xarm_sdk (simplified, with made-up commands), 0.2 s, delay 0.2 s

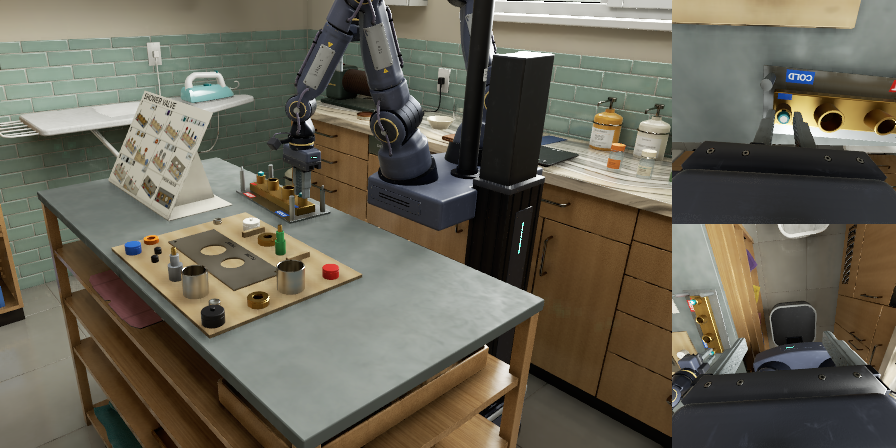R 371 70 346, 0 0 -100, 0 -100 0, 110. L 187 415 66, 0 0 -100, 100 -7 0, 26. Base. Camera -947 1272 563, 70 -60 -38, -65 -76 1
right.set_servo_cartesian([370.7, 70.1, 346.3, 179.9, 0.1, 0.0])
right.set_gripper_position(850)
left.set_servo_cartesian([187.1, 415.0, 66.0, -179.8, -0.2, 86.1])
left.set_gripper_position(198)
base.move(0.0, 0.0, 0.0)

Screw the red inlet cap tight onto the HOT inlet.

right.set_servo_cartesian([371.1, 70.4, 346.2, 180.0, 0.1, 0.0])
left.set_servo_cartesian([178.2, 419.5, 87.6, -179.8, -0.2, 86.1])
left.set_gripper_position(197)
base.move(0.1, 0.0, 0.0)
